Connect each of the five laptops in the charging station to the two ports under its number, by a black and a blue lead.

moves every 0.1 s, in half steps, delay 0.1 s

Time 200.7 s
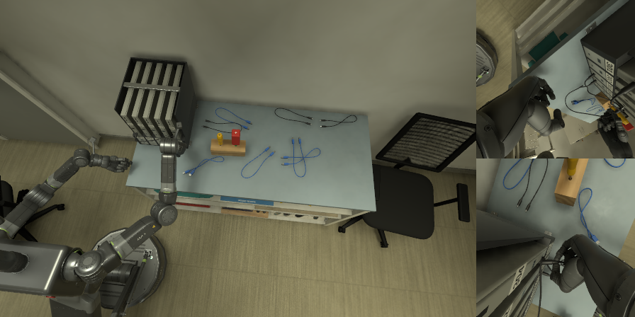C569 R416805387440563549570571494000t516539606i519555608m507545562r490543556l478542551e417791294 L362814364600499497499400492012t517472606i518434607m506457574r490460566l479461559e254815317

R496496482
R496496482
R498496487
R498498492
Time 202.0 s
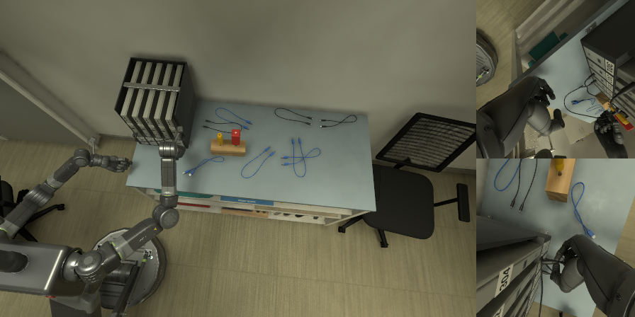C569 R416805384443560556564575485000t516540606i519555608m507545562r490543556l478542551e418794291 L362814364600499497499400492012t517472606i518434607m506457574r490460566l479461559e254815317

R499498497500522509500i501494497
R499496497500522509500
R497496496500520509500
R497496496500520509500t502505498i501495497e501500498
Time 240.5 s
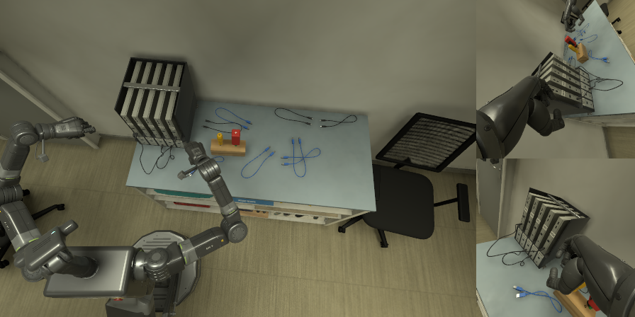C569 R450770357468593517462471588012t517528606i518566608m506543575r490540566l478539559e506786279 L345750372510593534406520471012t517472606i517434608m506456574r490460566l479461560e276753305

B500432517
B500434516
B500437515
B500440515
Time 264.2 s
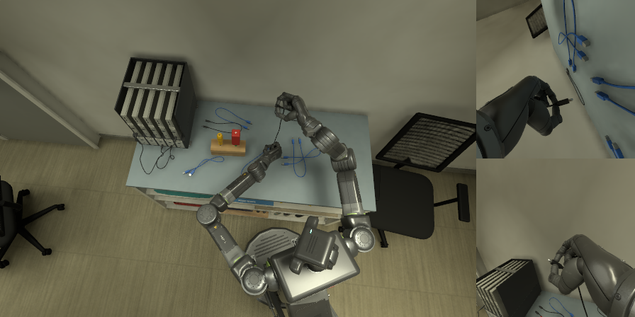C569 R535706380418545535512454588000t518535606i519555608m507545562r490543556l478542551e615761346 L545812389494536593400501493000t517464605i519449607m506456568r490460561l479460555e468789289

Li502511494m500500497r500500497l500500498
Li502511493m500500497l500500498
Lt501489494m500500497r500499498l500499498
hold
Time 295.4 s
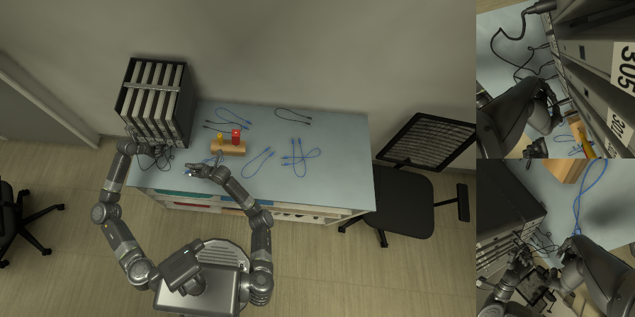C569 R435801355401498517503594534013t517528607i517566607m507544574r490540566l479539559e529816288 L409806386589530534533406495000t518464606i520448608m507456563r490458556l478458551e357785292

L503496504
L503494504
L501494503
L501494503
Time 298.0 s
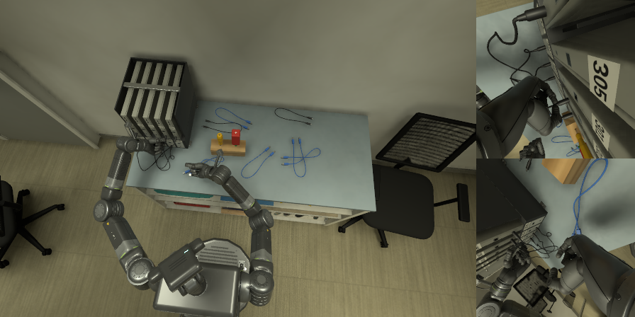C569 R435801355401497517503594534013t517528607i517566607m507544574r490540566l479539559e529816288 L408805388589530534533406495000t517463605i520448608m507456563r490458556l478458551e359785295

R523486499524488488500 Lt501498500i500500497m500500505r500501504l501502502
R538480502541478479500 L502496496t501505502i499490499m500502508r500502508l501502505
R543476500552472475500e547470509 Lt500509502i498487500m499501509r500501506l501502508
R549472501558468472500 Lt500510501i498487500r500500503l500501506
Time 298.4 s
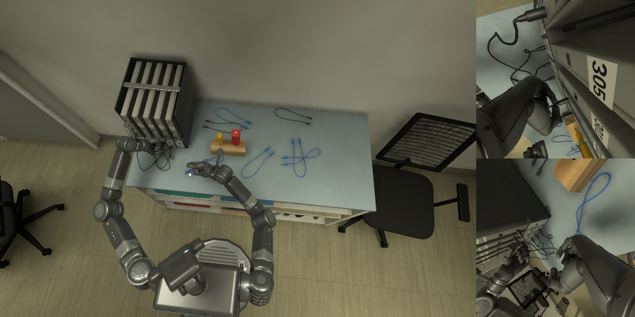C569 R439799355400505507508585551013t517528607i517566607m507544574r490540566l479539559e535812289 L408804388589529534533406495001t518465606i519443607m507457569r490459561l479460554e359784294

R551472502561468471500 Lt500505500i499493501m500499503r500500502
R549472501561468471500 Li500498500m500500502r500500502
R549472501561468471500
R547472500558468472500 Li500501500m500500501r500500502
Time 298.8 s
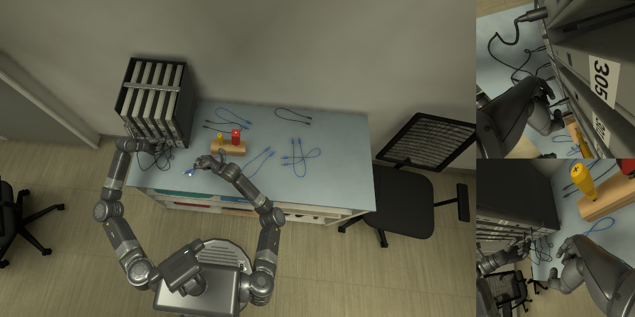C569 R450794355404527490506553585013t517528607i517566607m507544574r490540566l479539559e544807290 L408804388589530534533406495012t517472607i517433608m506457574r490459565l478461559e359784294

R547472500559468470500
R547472498559468470500
R548472496562468469500
R548472496560468469500
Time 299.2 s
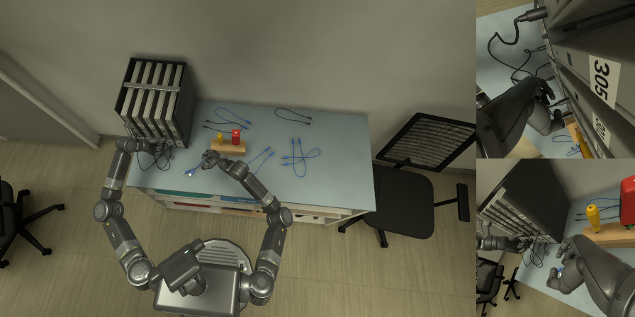C569 R459790355414550486493516598013t517528607i517566607m507544574r490540566l479539559e552802289 L408804388589530534533406495012t518472607i517434608m506457574r490459566l478461559e359784294

R548472496558468468500
R545472497556470467500
R546474495557470465500e535468494
R546474495560470464500e536468492
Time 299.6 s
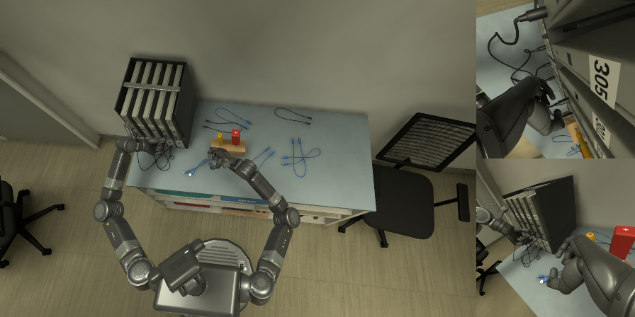C569 R467787355428569492476486596013t517528607i517566607m507544574r490540566l479539559e558796288 L408804388589530534533406495012t518472607i517434608m506457574r490459566l478461559e359784294

R545474492558470463500
R545476492558470463500
R545476492557472462500
R545476492557474462500 L503496499
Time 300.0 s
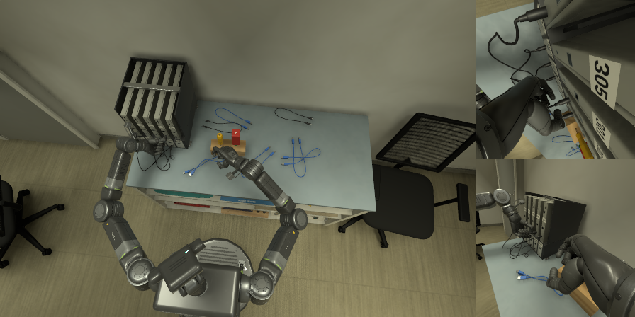C569 R477783355449585512449459576013t517528607i517566607m507544574r490540566l479539559e565791286 L408804388589530534533406495012t518472607i517434608m506457574r490459566l478461559e359784294

R543476491557474460500
R543478491556474459500
R545480492556474459500
R545482492556476459500
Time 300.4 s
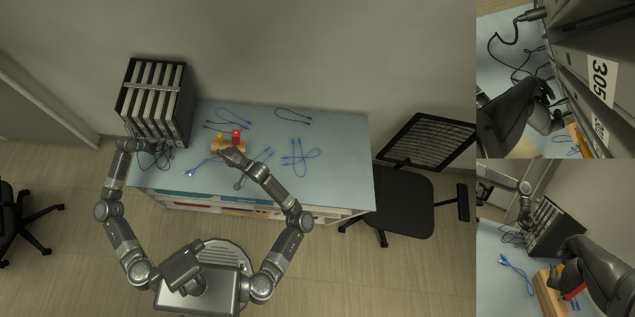C569 R485779355466588535429452552013t517528607i517566607m507544574r490540566l479539559e571788283 L408804388589530534533406495012t518472607i517434608m506457574r490459566l478461559e359784294

R546482491557476458500
R546482491557478458500
R546482491557478458500
R545484492557478458500
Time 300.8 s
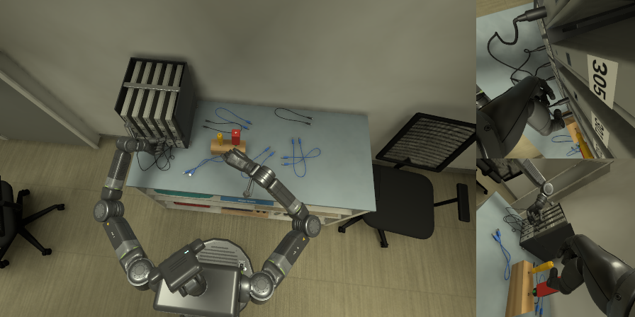C569 R494776355482577562411461523013t517528607i517566607m507544574r490540566l479539559e577786278 L408804388589530534533406495012t518472607i517434608m506457574r490459566l478461559e359784294

R545484492557476458500
R547486493557476458500
R547486493553478460500
R539490496545482467500
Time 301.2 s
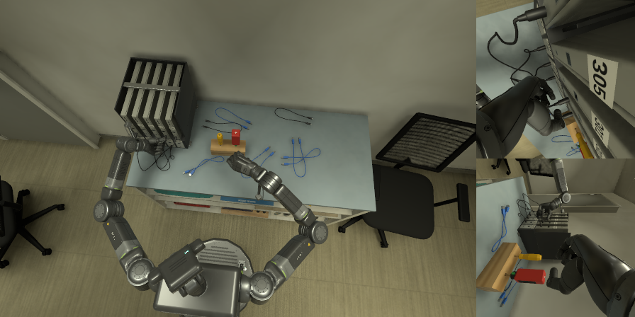C569 R503772355489553584401484498013t517528607i517566607m507544574r490540566l479539559e584786271 L408804388589530534533406495012t518472607i517434608m506457574r490459566l478461559e359784295

R530490495535486473500 L501498498
R515494497519492485500
hold
L501498498
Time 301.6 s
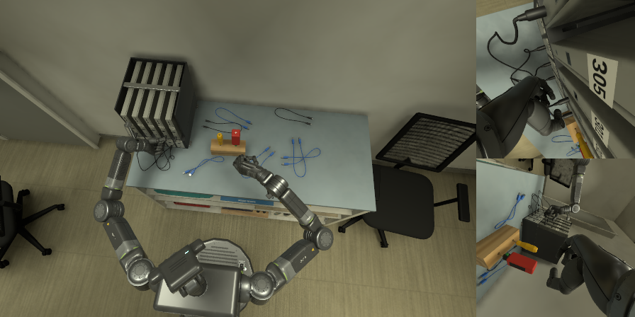C569 R508770355489537592401500488013t517528607i517566607m507544574r490540566l479539559e586786268 L409804388589530534533406495012t518472607i517434608m506457574r490459566l478461559e359784295

R501498498500500500500
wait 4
L499496497
L495494497
L480490491
L465486481502500501500
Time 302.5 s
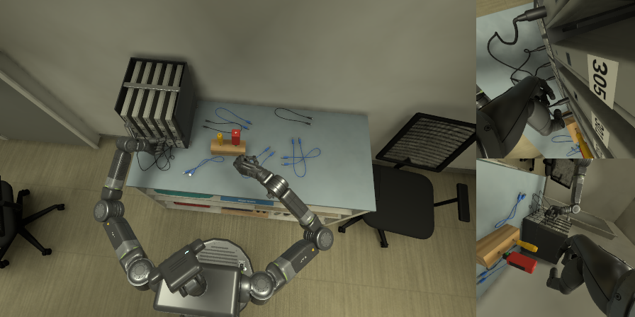C569 R508770355489537592401500488013t517528607i517566607m507544574r490540566l479539559e586786268 L407804388589530534533406495012t518472607i517434608m506457574r490459566l478461559e359784294

L454482459507506504500
L452482433515516510500
L464482406525526518500
L487478389529534522500e425488410
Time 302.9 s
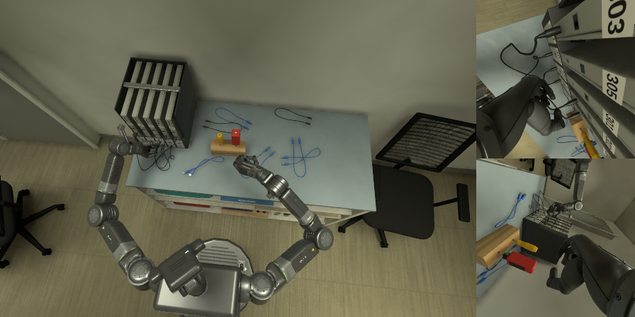C569 R508770355489537592401500488013t517528607i517566607m507544574r490540566l479539559e586786268 L400802379590531530536408487012t518472607i517434608m506457574r490459566l478461559e349784284

L521460389527532521500
L551438400519524515500
L577414419511514508500
L589402434
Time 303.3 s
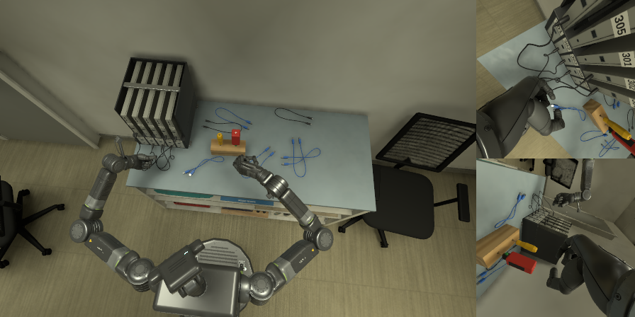C569 R508770354489537592401500488013t517528607i517566607m507544574r490540566l479539559e586786268 L404794359590538520543416466012t518472607i517434608m506457574r490459566l478461559e340780273

L593398445
L588404450
L572420459
L553442469
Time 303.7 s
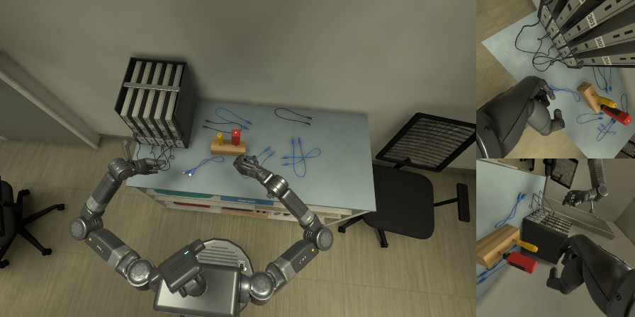C569 R508770355489537592401500488013t517528607i517566607m507544574r490540566l479539559e586786268 L421776349590539519544417465012t518472607i517434608m506457574r490459566l478461559e344776281

L528466481
hold
hold
hold
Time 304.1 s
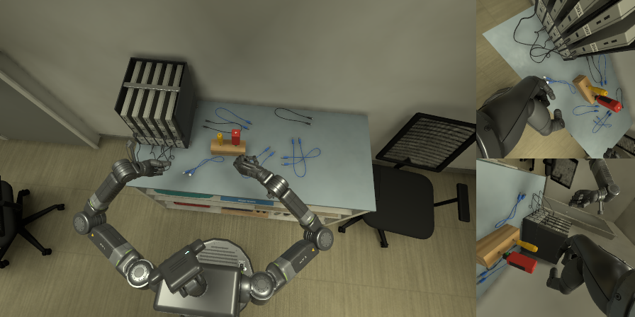C569 R508770355489537592401500488013t517528607i517566607m507544574r490540566l479539559e586786268 L426770346590539519543417465012t518472607i517434608m506457574r490459566l478461559e346774283

hold
hold
L501498498
B502496497
B506489492
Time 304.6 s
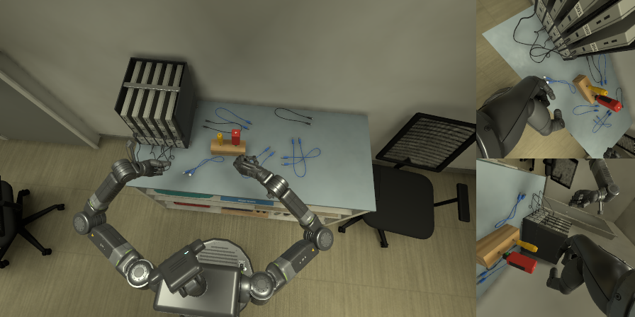C569 R508770354489537592401500488013t517528607i517566607m507544574r490540566l479539559e587786268 L426770346590539519543417464012t518472607i517434608m506457574r490459566l478461559e347774283

B511479487
B515471482
L511498501 B519463476
B522457471
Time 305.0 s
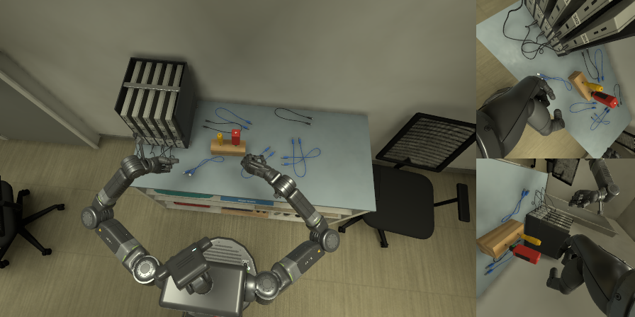C569 R523770356493537593400500492013t517528607i517566607m507544574r490540566l479539559e601786265 L441770351591539515542417463012t518472607i517434608m506457574r490459566l478461559e362774294

B525450467
B527445465
B529440462
B530437459
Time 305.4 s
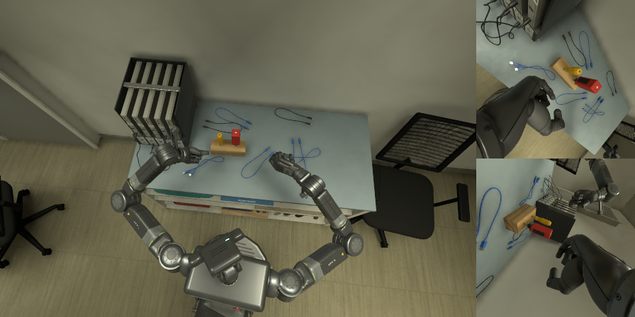C569 R564770358503537593400500503013t517528607i517566607m507544574r490540566l479539559e629786260 L482770362592539505537417458012t518472607i517434608m506457574r490459566l478461559e395774312

B531436458
B532435457
B532435458
B530437459
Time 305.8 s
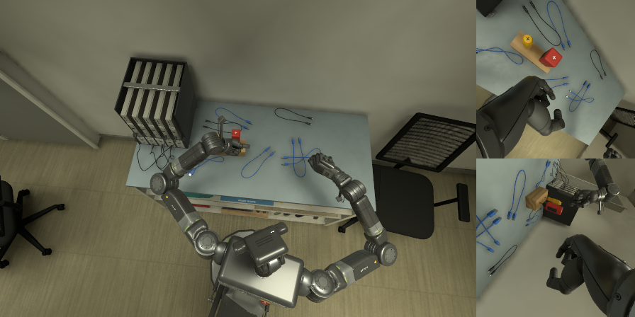C569 R610770354514537592401500515013t517528607i517566607m507544574r490540566l479539559e662786249 L529770368592539493532417454012t518472607i517434608m506457574r490459566l478461559e436774330

B529440461
B527444463
B525449467
B522455471
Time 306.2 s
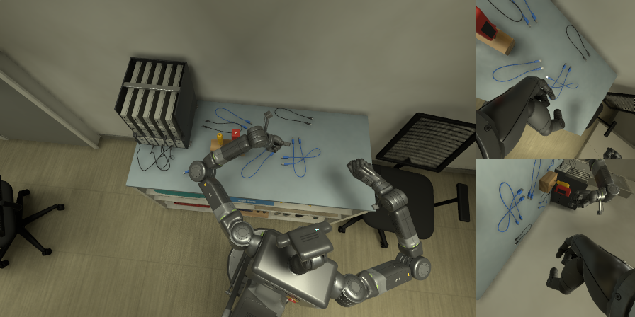C569 R646770347523537590403500525013t517528607i517566607m507544574r490540566l479539559e690786236 L566770369591539485527417451012t518472607i517434608m506457574r490459566l478461559e473774340

B519462475
B516470480
B512477485
B508486491
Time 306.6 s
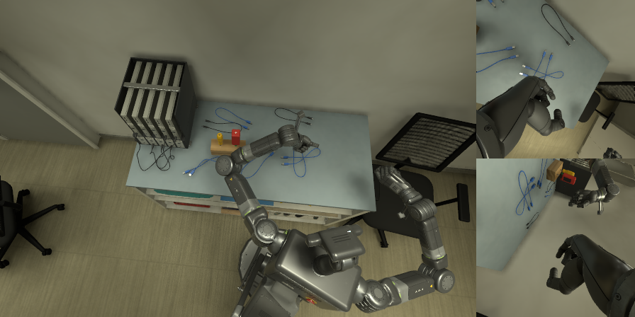C569 R671770340529537588405500531013t517528607i517566607m507544574r490540566l479539559e705786227 L593770367589539479524417449012t518472607i517434608m506457574r490459566l478461559e495774345

B503493496
hold
hold
hold
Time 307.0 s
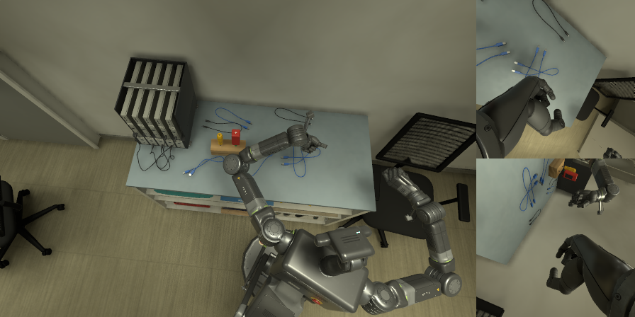C569 R674770339530537588405500532013t517528607i517566607m507544574r490540566l479539559e707786226 L596770367589539478523417449012t518472607i517434608m506457574r490459566l478461559e497774345

hold
hold
hold
hold
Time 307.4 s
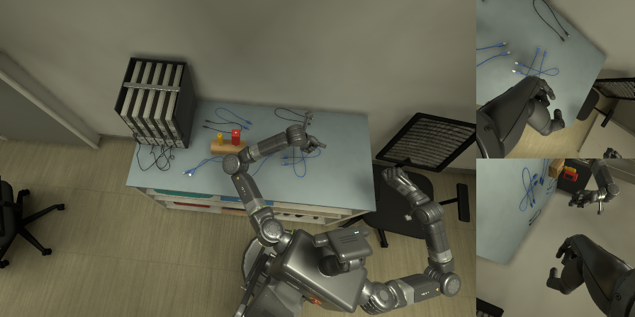C569 R674770339530537588405500532013t517528607i517566607m507544574r490540566l479539559e707786226 L597770367589539477523417449012t518472607i517434608m506457574r490459566l478461559e498774345

hold
L500512516506508506500
L504528539515516510500
L507552567526528519500
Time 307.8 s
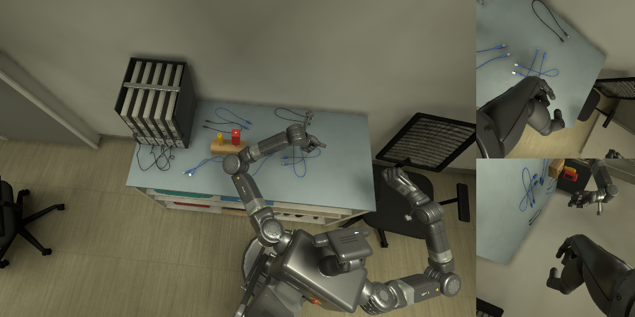C569 R674770339530537588405500532013t517528607i517566607m507544574r490540566l479539559e707786226 L597773370587543475523420445012t518472607i517434608m506457574r490459566l478461559e499775346

L508566586535536523500
L510578600541542529500
L511580603543542530500
L510580605545542531500
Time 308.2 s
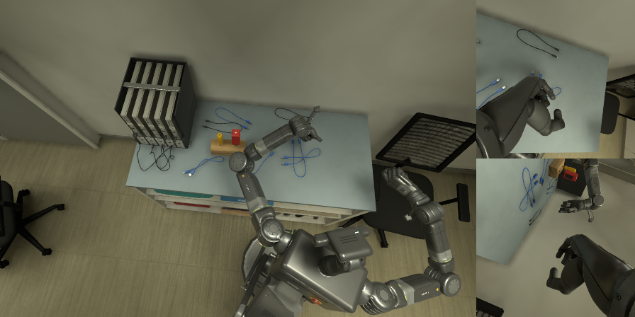C569 R674770339530537588405500532013t517528607i517566607m507544574r490540566l479539559e707786226 L598788388570563467518440422012t518472607i517434608m506457574r490459566l478461559e507777349

L511580603545542531500
L511582603545544531500
L512584604545544531500e560504511
L512584604545544531500
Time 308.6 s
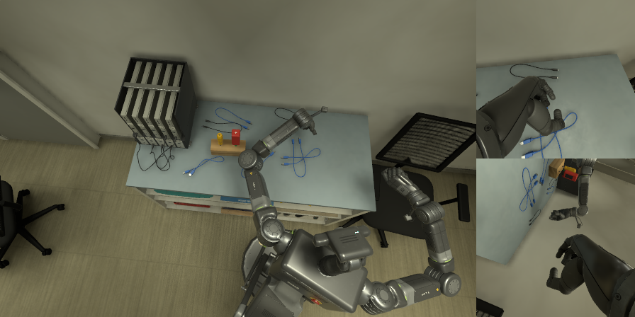C569 R674770339530537588405500532013t517528607i517566607m507544574r490540566l479539559e707786226 L600807411543586472499469405012t518472607i517434608m506457574r490459566l478461559e518779351

L512580601545542531500
L512580597546542529500
L512578592544540528500
L508564574535534523500
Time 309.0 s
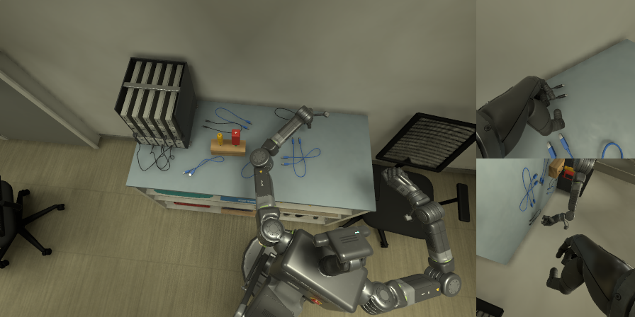C569 R674770339530537588405500532013t517528607i517566607m507544574r490540566l479539559e707786226 L601821428522597486478491403012t518472607i517434608m506457574r490459566l478461559e531781352

L506544553526524516500
L503520529516512508500
hold
hold
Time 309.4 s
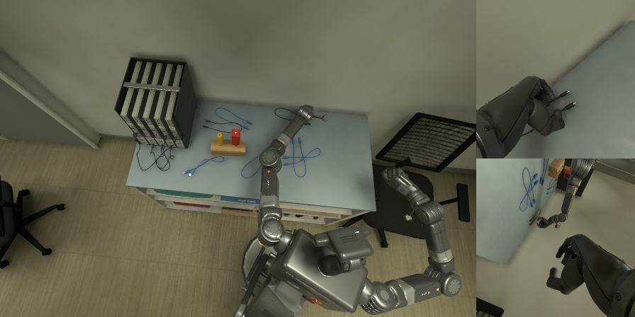C569 R674770339530537588405500532013t517528607i517566607m507544574r490540566l479539559e707786226 L601827435513599495468500405012t518472607i517434608m506457574r490459566l478461559e538782352

hold
hold
L505514498
L513532498
L518546496500498500500
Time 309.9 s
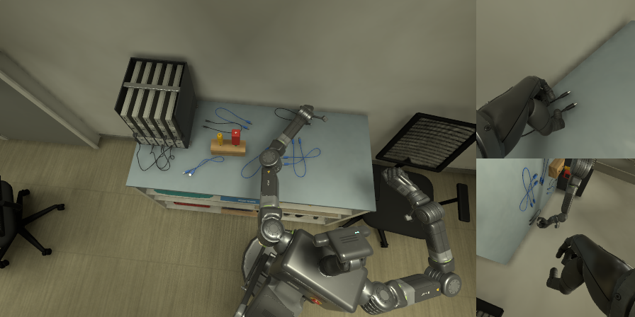C569 R674770339530537588405500532013t517528607i517566607m507544574r490540566l479539559e707786226 L602829435513599496468500405012t518472607i517434608m506457574r490459566l478461559e540783352

L515546497
L514538496
L506530497
L506522497
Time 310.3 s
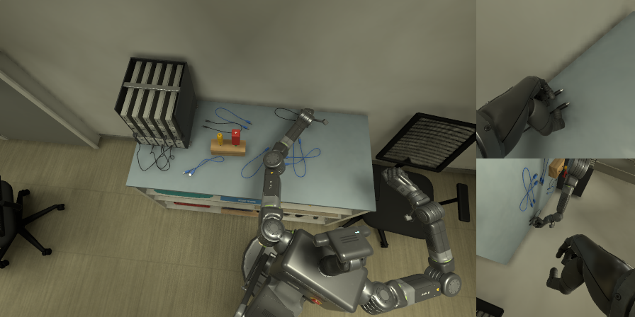C569 R674770339530537588405500532013t517528607i517566607m507544574r490540566l479539559e707786226 L605838435513599496469500405012t518472607i517434608m506457574r490459566l478461559e544786350

L502518496
L502510496
hold
hold
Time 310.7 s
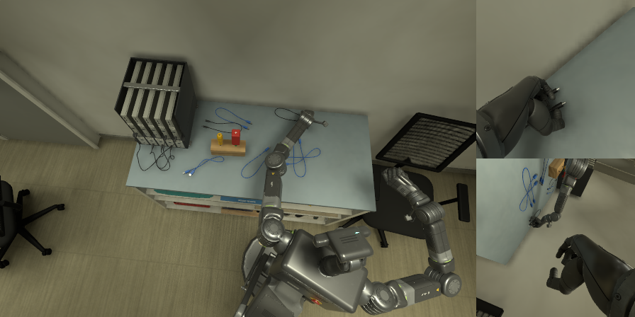C569 R674770338530537588405500532013t517528607i517566607m507544574r490540566l479539559e707786226 L606840435513599497469501405012t518472607i517434608m506457574r490459566l478461559e545787350

hold
Rt500496500i500504500 L498510495t500495499i501504500
L498512495
L498514495t500496500i500504501
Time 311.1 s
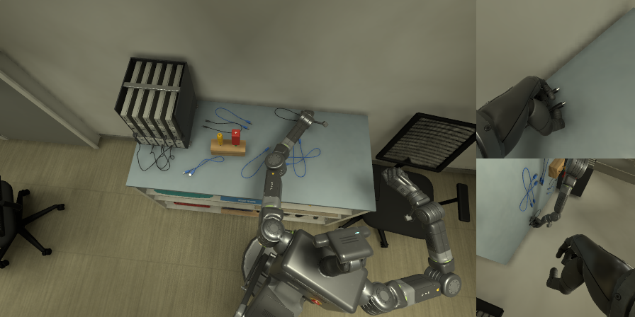C569 R674770339530537588405500532017t517525607i517569607m507544574r490540566l479539559e706786226 L606840435514599497469502405007t518469606i518437607m506457574r490459566l478461559e545788350

Lt500498500i500504501
L498516495i500503501
Lt500498500i500504501
L497516496t500497500i500503501
